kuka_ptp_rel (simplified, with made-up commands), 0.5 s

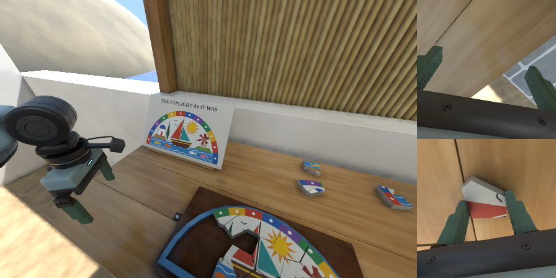R joints 120 70 -84 47 -93 92 -100, 491 -702 30, -1 0 -100, 98 -22 -1, 48. L joints 148 64 -104 122 104 -92 -20, 427 298 111, 0 0 -100, -97 -22 0, 110. Torso joints 323. Base. Camera 229 6 423, 83 6 -55, 7 -100 0

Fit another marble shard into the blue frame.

R: PTP_REL {A1 4.44, A2 5.44, A3 2.41, A4 17.88, A5 -0.90, A6 7.36, A7 12.98}
R: GRIP(23.2)
